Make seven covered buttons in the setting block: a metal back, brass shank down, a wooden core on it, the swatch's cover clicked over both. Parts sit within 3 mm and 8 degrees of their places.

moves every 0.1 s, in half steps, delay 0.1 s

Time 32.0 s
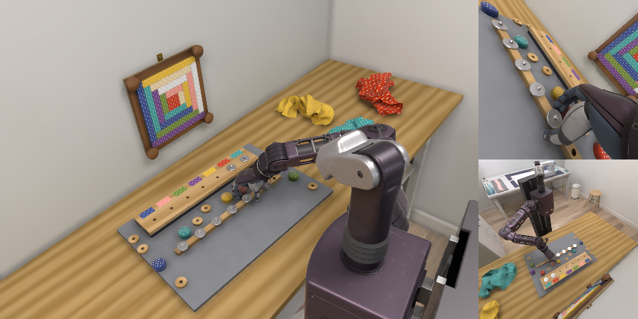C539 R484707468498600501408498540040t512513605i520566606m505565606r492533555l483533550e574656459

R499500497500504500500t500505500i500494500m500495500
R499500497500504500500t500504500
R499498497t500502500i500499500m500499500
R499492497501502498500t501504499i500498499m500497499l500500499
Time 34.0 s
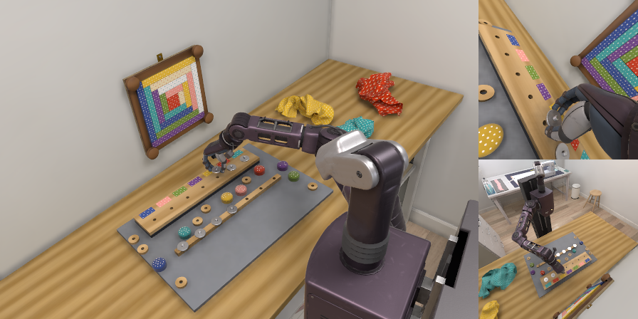C539 R461697493499600501409499540027t513518605i520558605m505558605r491535550l482534545e546659461

R498506499
R498518499
R498524499
R498522499
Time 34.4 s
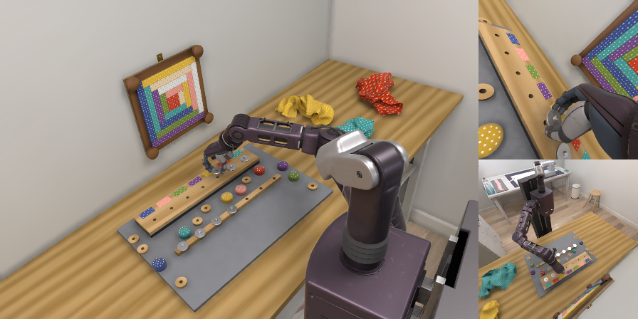C539 R461699493499600501409499540027t513518605i520558605m505558605r491535550l482534545e545659461

R499516497
R502512497
R501508498
hold
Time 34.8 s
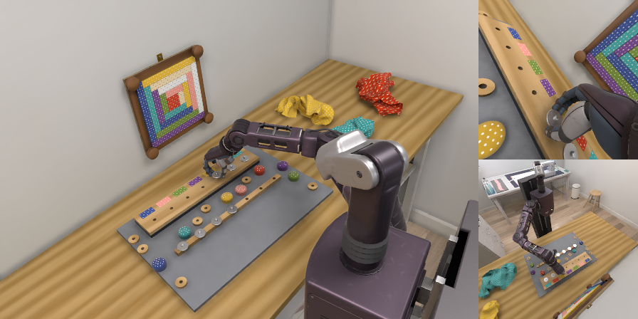C539 R460703493499600501409499541027t513518605i520558605m505558605r491535550l482534545e545661461

R499500497
hold
hold
Rt500505499i500498500m500498500
R501498498500502500500t500502500i500499500m500499500
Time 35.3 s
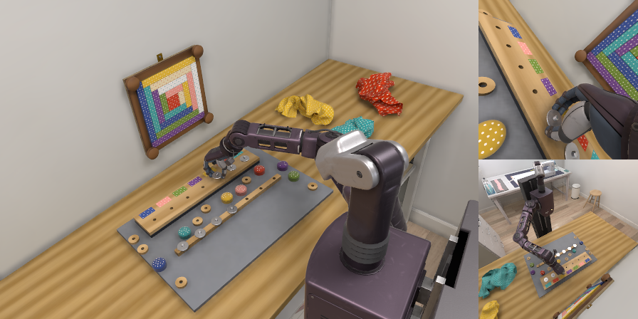C539 R460704493499600501409499541027t513518605i520558605m505558605r491535550l482534545e545661461

R501498498500504500500t500499500i500501500m500501500
R499496497t500496500i500503500m500503500
R499486497500504500500t500495500i500505500m500505500
R503474490t500494500i500507500m500507500r500500502l500500501
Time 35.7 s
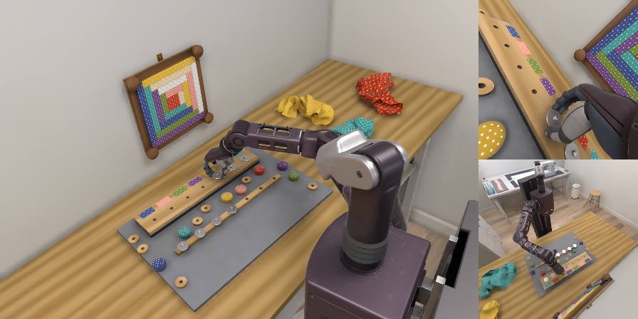C539 R460703493499600501409499542032t512516605i520560605m505560605r491535550l482534545e545661461

R514470460t500497500r500500503l500499503
R526474427502502501500t500499500
R534484406
R536492398r500500502l500500501
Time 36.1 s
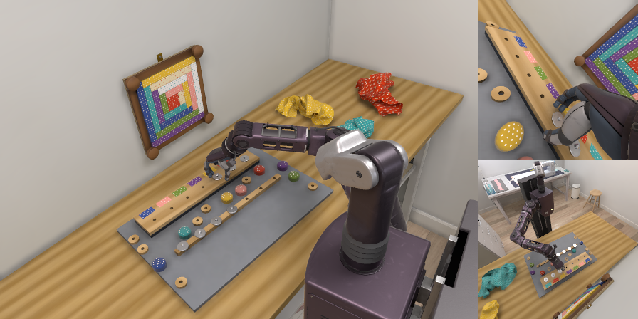C539 R464698484498600502410498544042t512512605i520566605m505566605r491535553l482533548e550660461

R535502396l501500501
R535508400
R529516418l501500501
R523522437498502499500r500499501l500500501
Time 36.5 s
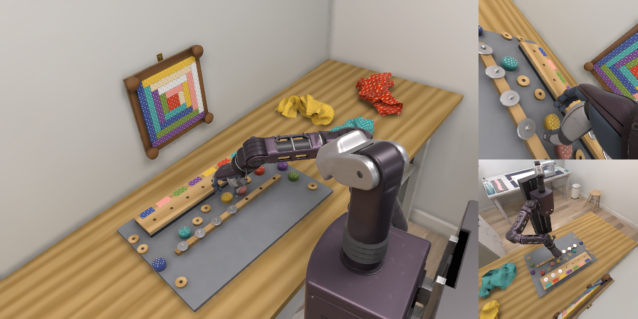C539 R471699464498600502410497544042t512512605i520566605m505566605r491535554l482533549e559659461

R511528465
R504534486
R499532497
R498524499
